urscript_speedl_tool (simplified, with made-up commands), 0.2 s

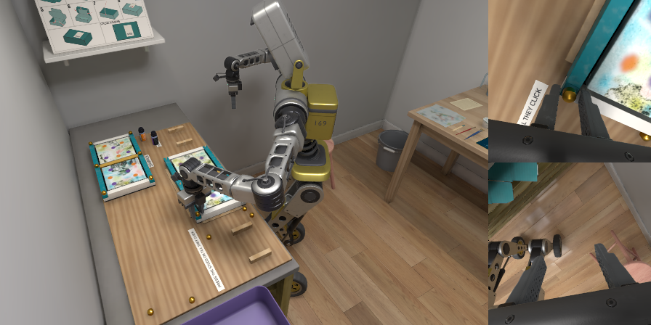R -62 810 1476, 0 100 0, -6 0 100, 66. L -179 882 787, 0 100 -1, 74 1 67, 26. Base. Camera 944, -1 63 77, 100 1 0

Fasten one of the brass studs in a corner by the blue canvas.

right: speedl(in_tool([0.000, 0.000, 0.000, 0.00, 0.00, 0.00]), a=5)
right: rq_move(102)
left: speedl(in_tool([-0.001, -0.001, -0.010, 0.00, 0.00, 0.00]), a=5)
left: rq_move(255)
set_base([0.000, 0.000, 0.00])
